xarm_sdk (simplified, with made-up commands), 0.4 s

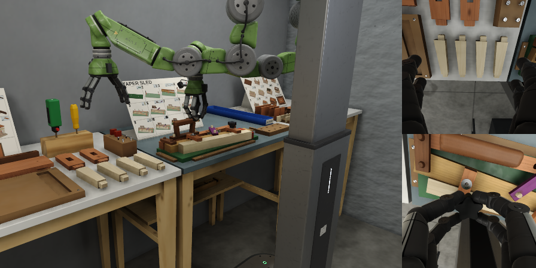R 340 168 156, -1 -1 -100, 24 -97 1, 9, tips 19 -13 144, 18 12 144, -18 17 146, -18 -18 146. L 408 529 244, 0 0 -100, 0 -100 0, 126, tips 18 74 147, 18 -74 147, -18 -74 147, -18 74 147. Base. Camera -595 1023 436, 70 -66 -27, -69 -73 1
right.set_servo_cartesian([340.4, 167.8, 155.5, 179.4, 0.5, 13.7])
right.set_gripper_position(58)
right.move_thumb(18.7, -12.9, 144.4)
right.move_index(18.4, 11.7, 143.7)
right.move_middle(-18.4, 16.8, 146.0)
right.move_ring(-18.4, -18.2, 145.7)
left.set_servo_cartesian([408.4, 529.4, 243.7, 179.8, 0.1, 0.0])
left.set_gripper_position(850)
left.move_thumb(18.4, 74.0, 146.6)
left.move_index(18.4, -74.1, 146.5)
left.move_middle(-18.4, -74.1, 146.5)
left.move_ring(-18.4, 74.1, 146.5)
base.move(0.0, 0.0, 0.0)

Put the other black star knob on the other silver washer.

right.set_servo_cartesian([339.6, 169.1, 111.3, 179.7, 0.2, 14.4])
right.set_gripper_position(0)
right.move_thumb(18.5, -8.9, 142.8)
right.move_index(18.4, 5.2, 141.7)
right.move_middle(-18.4, 3.5, 141.2)
right.move_ring(-18.4, -5.3, 140.8)
left.set_servo_cartesian([408.6, 528.7, 243.9, 179.8, 0.2, 0.0])
base.move(0.1, 0.0, 0.0)
